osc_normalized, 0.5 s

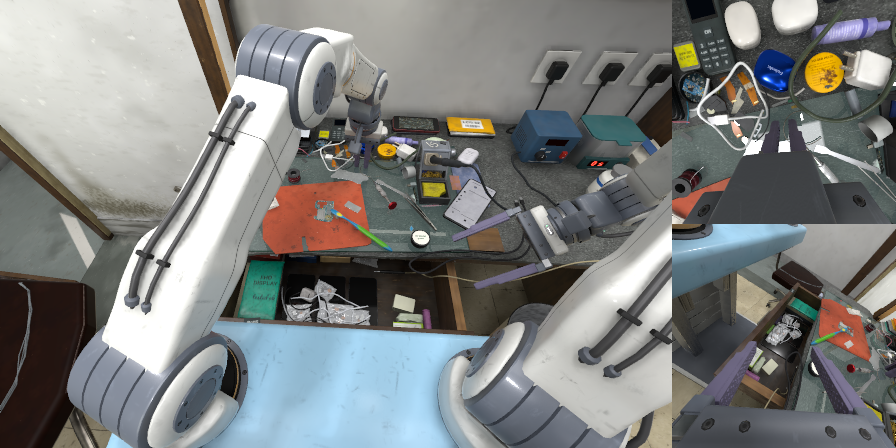R 512 -222 91, -16 81 -56, 89 36 27, 80. L 833 -29 16, 17 -3 -98, -14 -99 0, 12. Camera 233 4 575, 58 3 -81, 6 -100 0

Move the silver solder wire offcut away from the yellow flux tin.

[0.000, 0.000, 0.000, 0.000, 0.000, 0.000, -1.00, 0.171, -0.289, 0.206, -0.030, -0.128, -0.248, 0.26]
